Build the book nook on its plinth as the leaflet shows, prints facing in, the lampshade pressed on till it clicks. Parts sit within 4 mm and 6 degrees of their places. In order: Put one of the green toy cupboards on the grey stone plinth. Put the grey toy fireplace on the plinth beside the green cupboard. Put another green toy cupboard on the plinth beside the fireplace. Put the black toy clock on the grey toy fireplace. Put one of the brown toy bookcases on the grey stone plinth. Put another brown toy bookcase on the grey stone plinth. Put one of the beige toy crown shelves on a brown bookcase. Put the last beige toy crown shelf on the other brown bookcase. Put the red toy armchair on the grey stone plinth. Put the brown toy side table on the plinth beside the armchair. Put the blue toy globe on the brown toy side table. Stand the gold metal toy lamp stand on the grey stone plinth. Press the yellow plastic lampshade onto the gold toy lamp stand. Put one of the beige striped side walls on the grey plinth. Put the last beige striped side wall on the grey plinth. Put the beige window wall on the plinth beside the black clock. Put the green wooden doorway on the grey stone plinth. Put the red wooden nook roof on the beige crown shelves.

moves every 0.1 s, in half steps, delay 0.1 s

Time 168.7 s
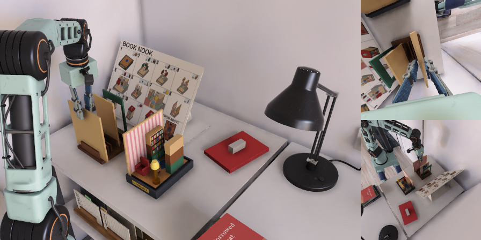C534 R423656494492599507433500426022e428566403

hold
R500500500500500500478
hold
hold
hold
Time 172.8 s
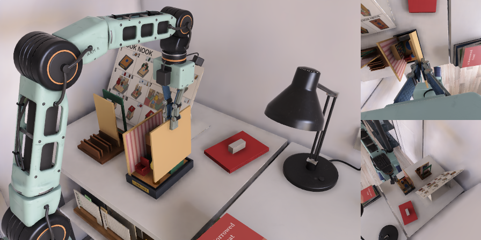C534 R495644457493599490578500437005e443566397

R499526502
hold
R500500500
hold
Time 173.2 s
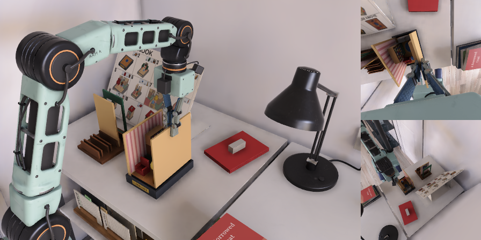C534 R495649458493599491577500437005e444566398

hold
R498504499
R497510501500498500500
R497510501
R499508502
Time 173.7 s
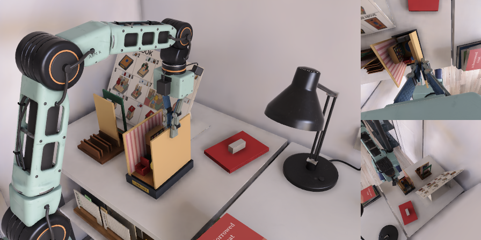C534 R494650458493599491578500437005e444566398

R500508500
R500508500
R500506500
hold
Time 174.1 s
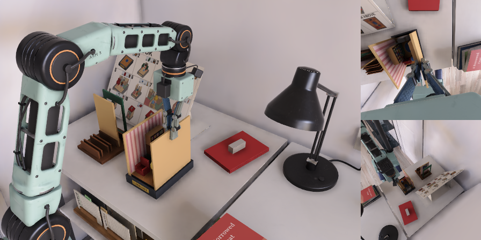C534 R494652458493599491578500437005e444566398

hold
hold
R500506500
R500512500
R500516500
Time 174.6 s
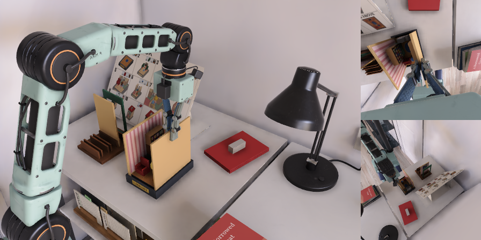C534 R494653458493599491578500437005e444566398

R500516500
R500514500
R500510500
R500506500
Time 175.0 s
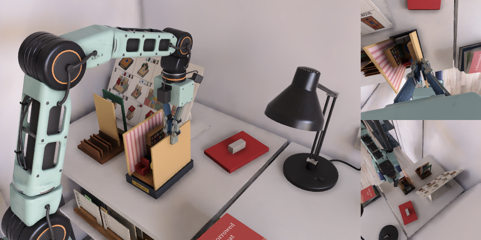C534 R494656458493599491578500437005e444567399

hold
hold
R500502500500500500516
hold
hold
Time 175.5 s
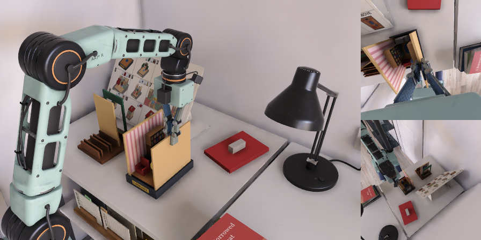C534 R494657458493599491578500437009e444567399

hold
hold
hold
R500490500
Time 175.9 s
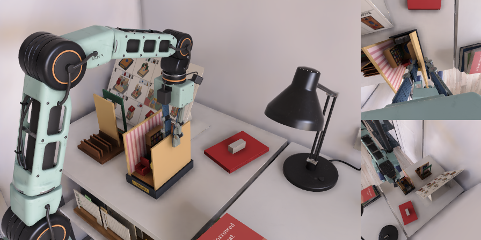C534 R494657458493599491578500437022e445567399

R500472500
R497452501
R493436505
R474436521500488500500
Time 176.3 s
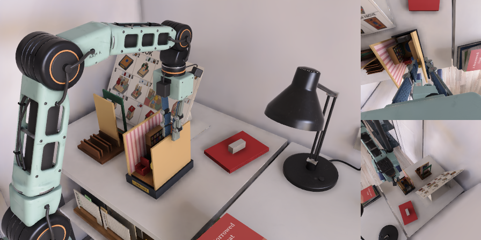C534 R494650458493599491578500437022e444566398

R445450545501470498500
R424470561502452496500
R418480565502440496500
R420484566501436498500
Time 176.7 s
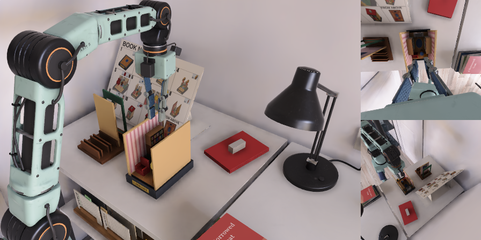C534 R481640468497600491592499460022e440566398

R420490566498436499500
R420494566498436499500
R420496566498434499500
R421500568498434499500
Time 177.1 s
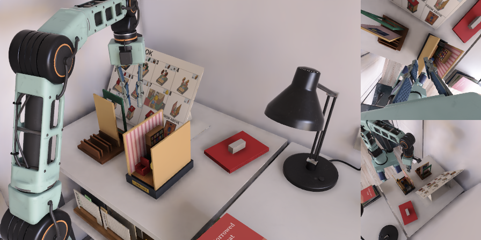C534 R464638482504599489600497508022e438567404

R421504568496436500500
R422508571494436499500
R426510571494436499500
R437514563496446500500
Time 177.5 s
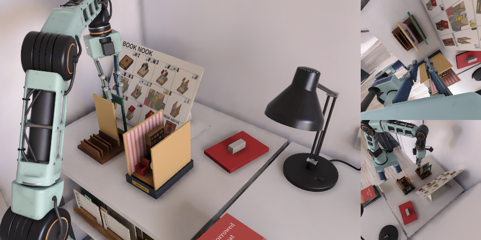C534 R447639498510599488584498554022e437572416

R446518556497460501500
R460522543499476502500
R477524525499490502500
R490518511
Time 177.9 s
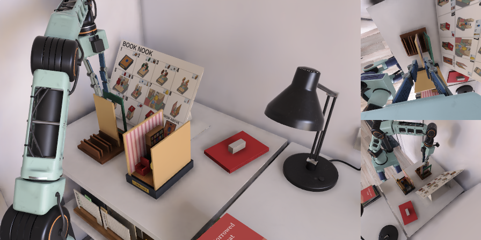C534 R437642508512599488568500574022e434580428

R498508504502500501500
R500502500
hold
hold
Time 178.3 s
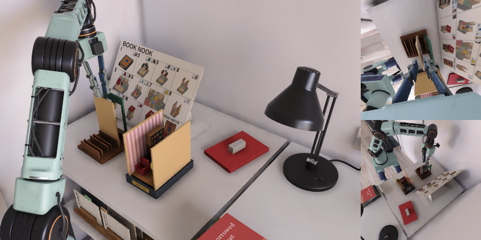C534 R436644509512599489567500575022e434580429

R500514500
R500528500
R500538500
R500540500
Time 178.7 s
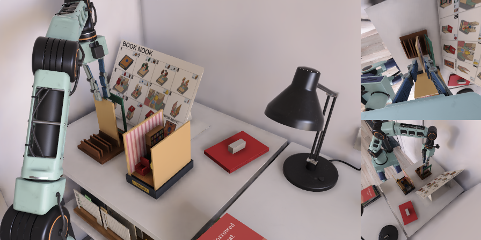C534 R436648509512599489567500575022e434580429

R500534500
R500522500
R501510498
hold
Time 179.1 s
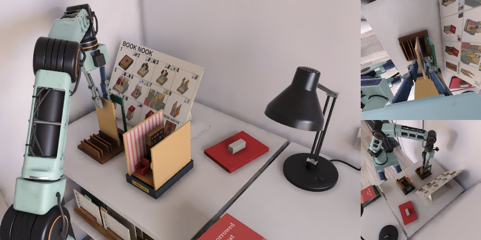C534 R436655509512599489567500574022e435581430

hold
hold
R499500502500500500478
hold
R500500500
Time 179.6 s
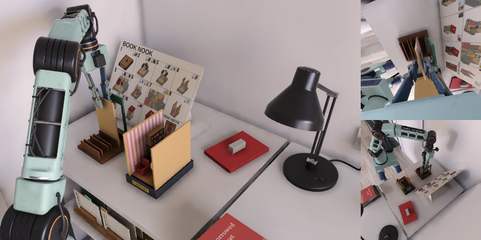C534 R436655509512599489567500574019e435580429

hold
hold
hold
R500496500
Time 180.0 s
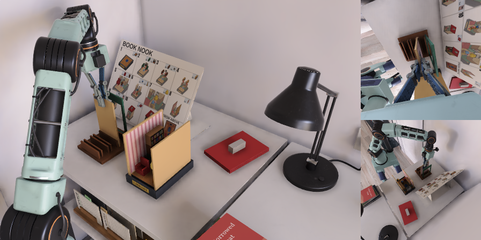C534 R436655509512599489567500574005e435580429

R500482500
R500464500
R500444496502500501500
R500430487504504502500
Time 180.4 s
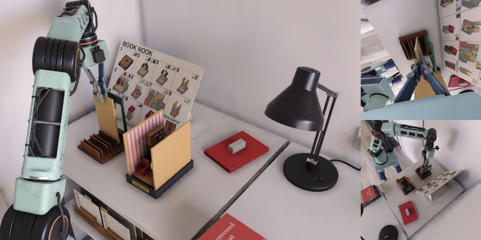C534 R436650509512599489567500575005e435580429

R499434469505518503500
R497448454506534501500
R496456449506546501500
R494460448508554502500
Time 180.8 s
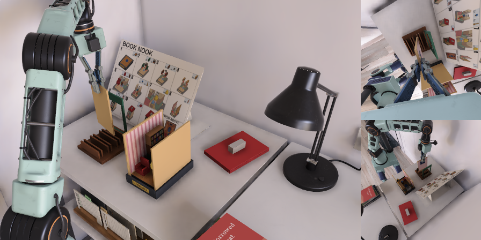C534 R435637502509599492579497562005e434575421

R491462454508554502500
R489458459506552501500
R488454465505554503500
R487450472505554503500
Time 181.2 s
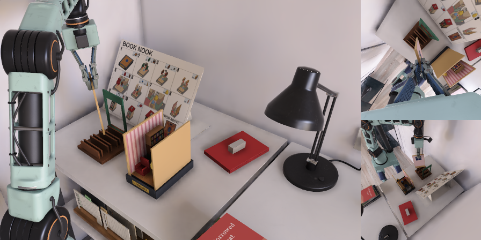C534 R433628492506600495597496525005e431568409

R489446477504554502500
R492444480505554504500
R500444482505554504500
R510444485505552504500
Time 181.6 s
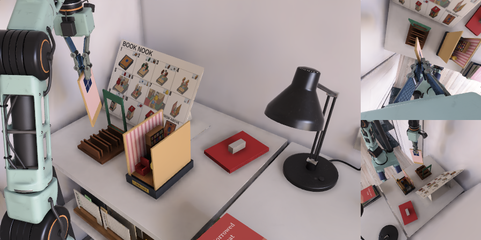C534 R431616487502600498599498484005e429566403

R520448490503554504500
R533452491503554504500
R545464495502554505500
R553472496504556506500
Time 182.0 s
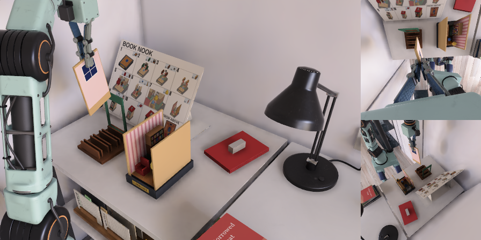C534 R437605485499600501584502446005e430565402

R555482496502554505500
R557486496502552505500
R558492499502552505500
R561496498500554504500
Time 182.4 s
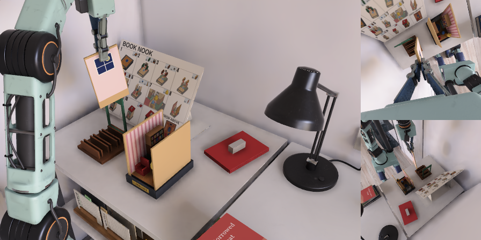C534 R449601484495600504555506417005e433566402

R559496497499554506500
R559498497501552507500
R561500498501552507500
R561502498498554508500
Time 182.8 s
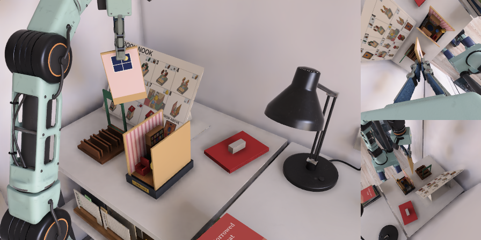C534 R462600483492599507517508402005e437567404

R558504499498552508500
R560504500498552508500
R561504498498554508500
R561508498497554507500
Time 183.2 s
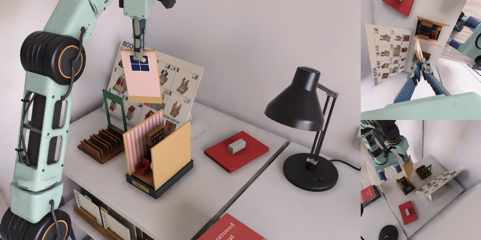C534 R475601483488599510477507403005e442569407

R559508497493552505500
R561508498493550505500
R563512499496538503500
R561514498497522501500
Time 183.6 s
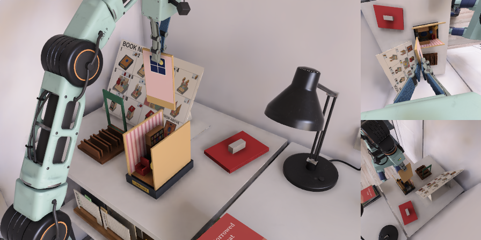C534 R488603482487599510442501418005e449573412

R545518499
R529520500
R512510499
hold
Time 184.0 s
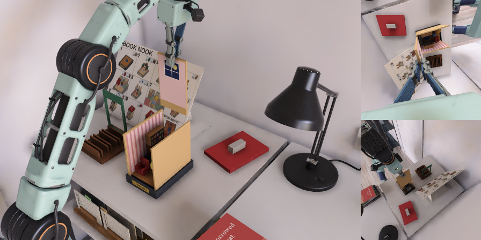C534 R497607482488599510437500422005e454577415

R500500500
hold
R500502500502500501500
R507508495504502506500
R512516488508502511500
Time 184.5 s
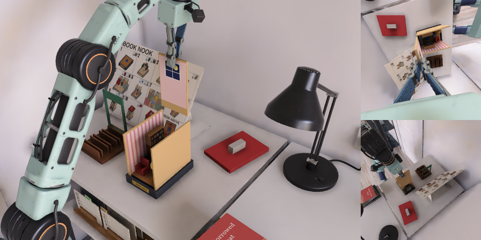C534 R497607482488599510437500422005e454576415

R511520490
R504516497
R500508500
R504504497
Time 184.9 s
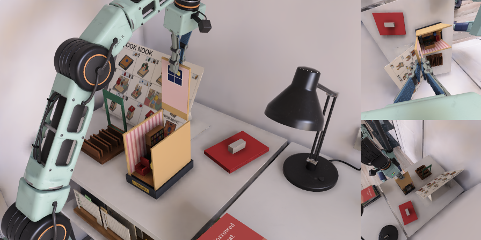C534 R499611481483598514436500423005e455575411

R504504495
R501508498
R494510504497500496500
R489514508495500493500
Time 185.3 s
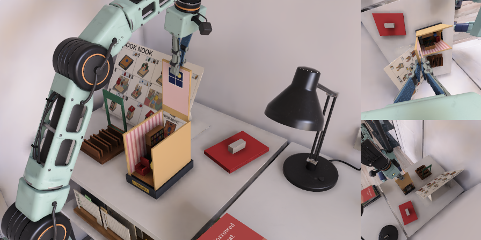C534 R499612480483598514437500423005e454574410

R492510507
hold
R500498500500500500500
R500500500
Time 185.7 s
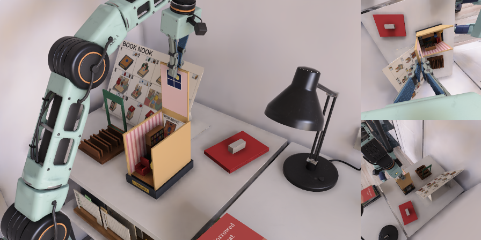C534 R498614481486598512437500423005e452574411

R500504500
R496520503498500499500
R495538506497500496500
R496558505
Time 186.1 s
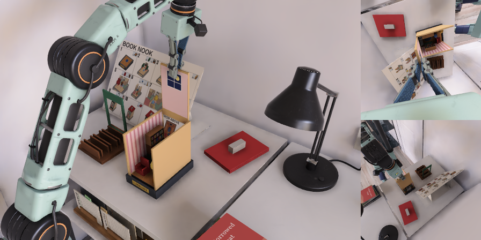C534 R498616482487598511437500423005e452573411

R497572501
R500582500
R500584500
R500576500
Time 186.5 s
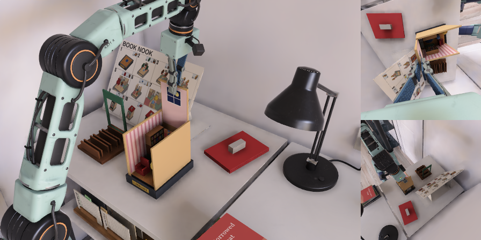C534 R497631482488599510437500423005e449572409

R498566499
R498550499
R500536500
R500518500
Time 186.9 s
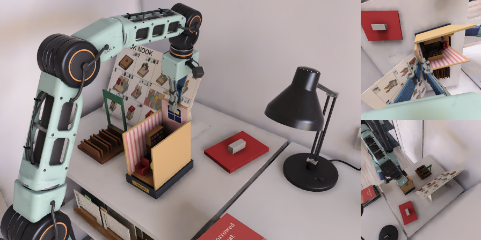C534 R497646482488599510437500423005e448571408

hold
hold
hold
R500506500
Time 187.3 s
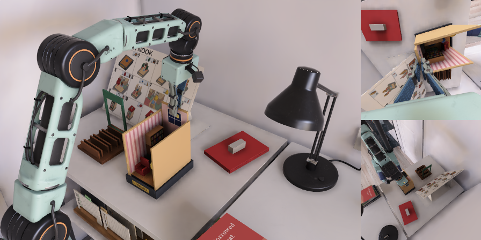C534 R497648482488599510437500423005e448571409

R500512500
R500512500
R500508500
R500508500
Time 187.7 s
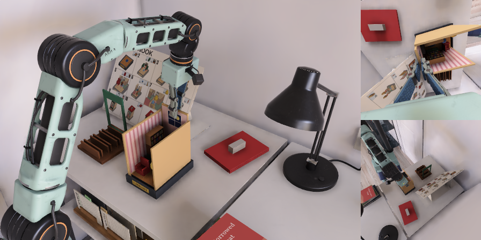C534 R497650482488599510437500423005e448571409

R500510500
hold
hold
hold
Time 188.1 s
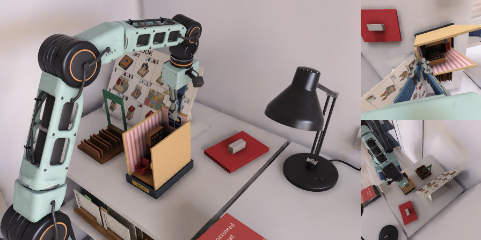C534 R497652482488599510437500423005e449572409

R500506500
R500512500
R500516500
R500514500
R500514500
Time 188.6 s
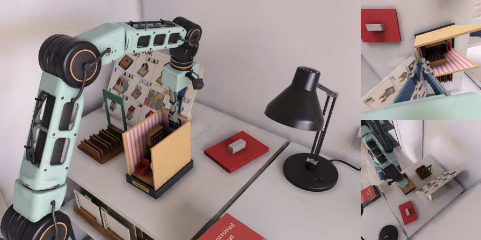C534 R497654482488599510437500423005e449572409

R500512500
hold
hold
R500502500
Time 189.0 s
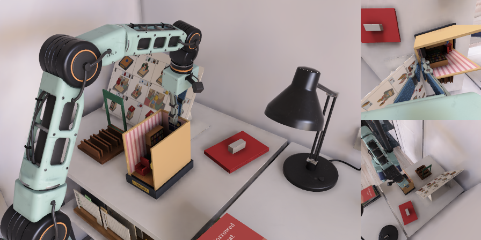C534 R497656482488599510437500423005e449572409

hold
R500502500500500500516
hold
hold
